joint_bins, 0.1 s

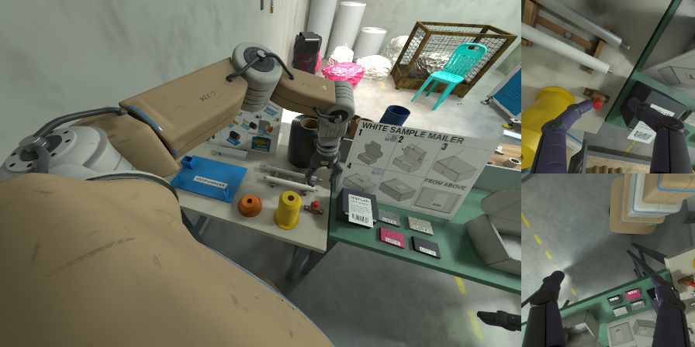R joints 136 37 -119 127 -69 28 85, 317 -261 286, 0 0 -100, 0 100 0, 126, tips 0 -74 146, 0 74 147. L joints 97 12 -118 63 -60 18 -69, 504 168 126, 6 -13 -99, 81 -57 13, 53, tips 0 38 146, 0 -31 147. Torso joints 556. Base. Head 44 49. Camera 75 53 622, 47 46 -76, 70 -72 0

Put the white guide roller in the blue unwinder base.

128 128 128 128 128 128 128 255 128 128 128 128 128 128 126 134 131 128 128 126 137 84 128 126 127 128 135 126 128 128 128 128 128 128
